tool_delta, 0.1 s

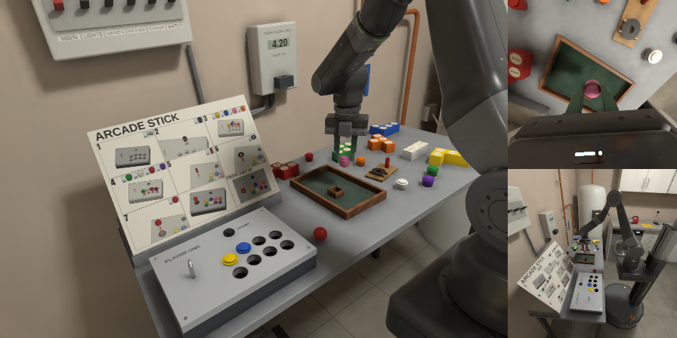R 230 391 795, 0 100 0, 93 0 -36, 32. Base. Camera 1305, -4 46 89, 100 9 0

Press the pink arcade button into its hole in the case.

R449478498500500500468 B500500500
